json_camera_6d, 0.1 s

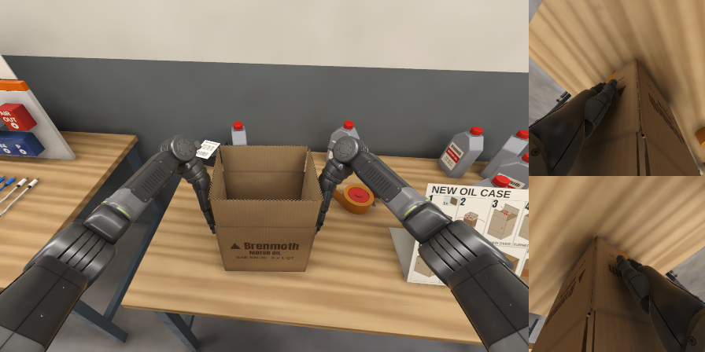R 80 83 706, -92 34 19, 39 81 44, 27, tips 55 104 74, 26 142 99, 5 150 106, -17 141 101, -40 123 85. L -79 81 707, 92 34 18, 39 -81 -45, 25, tips 55 -104 74, 26 -139 101, 4 -148 107, -18 -142 100, -40 -123 85. Base. Head 0 43. Camera 1483, 0 -72 -69
{"right": {"position": [0.080, 0.083, 0.706], "rotation": [0.000, -0.482, 0.876, 0.388, 0.807, 0.444], "gripper": 0.027, "thumb": [0.055, 0.104, 0.074], "index": [0.026, 0.142, 0.099], "middle": [0.005, 0.150, 0.106], "ring": [-0.017, 0.141, 0.101], "little": [-0.040, 0.123, 0.085]}, "left": {"position": [-0.079, 0.081, 0.707], "rotation": [0.010, -0.484, 0.875, 0.385, -0.806, -0.450], "gripper": 0.025, "thumb": [0.055, -0.104, 0.074], "index": [0.026, -0.139, 0.101], "middle": [0.004, -0.148, 0.107], "ring": [-0.018, -0.142, 0.100], "little": [-0.040, -0.123, 0.085]}, "base": [0.000, 0.000, 0.000], "head": [-0.001, 0.759]}

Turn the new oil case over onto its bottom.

{"right": {"position": [0.098, 0.060, 0.681], "rotation": [0.005, -0.524, 0.851, 0.375, 0.791, 0.485], "gripper": 0.027, "thumb": [0.056, 0.104, 0.074], "index": [0.027, 0.143, 0.097], "middle": [0.005, 0.148, 0.108], "ring": [-0.017, 0.141, 0.101], "little": [-0.040, 0.123, 0.084]}, "left": {"position": [-0.099, 0.058, 0.681], "rotation": [0.008, -0.526, 0.850, 0.373, -0.788, -0.491], "gripper": 0.024, "thumb": [0.055, -0.104, 0.074], "index": [0.026, -0.140, 0.100], "middle": [0.004, -0.147, 0.109], "ring": [-0.018, -0.144, 0.099], "little": [-0.040, -0.123, 0.085]}, "base": [0.000, 0.000, 0.000], "head": [-0.004, 0.759]}
